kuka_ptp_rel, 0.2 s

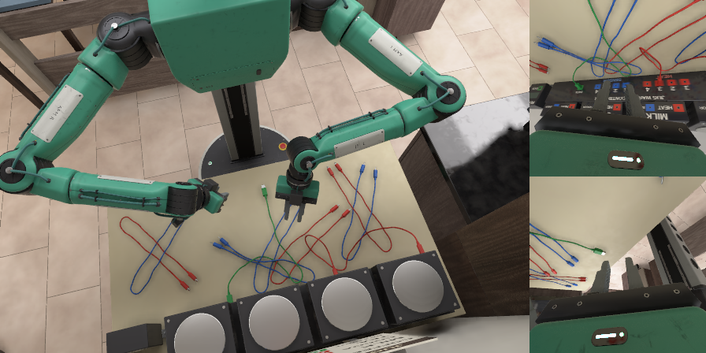R joints 76 49 -96 119 102 -67 -67, 403 -119 146, -34 38 -86, -75 -66 0, 26. L joints 74 39 -92 123 45 -73 67, 534 74 170, 46 -21 -86, 40 91 -1, 26. Torso joints 757. Base. Camera 801 -32 1098, -40 5 -91, 23 97 -4

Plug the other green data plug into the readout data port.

R: PTP_REL {A1 -0.97, A2 -6.76, A3 -0.45, A4 -3.82, A5 0.33, A6 -3.17, A7 -6.33}
L: PTP_REL {A1 0.69, A2 8.17, A3 0.74, A4 4.88, A5 2.49, A6 3.10, A7 -5.88}
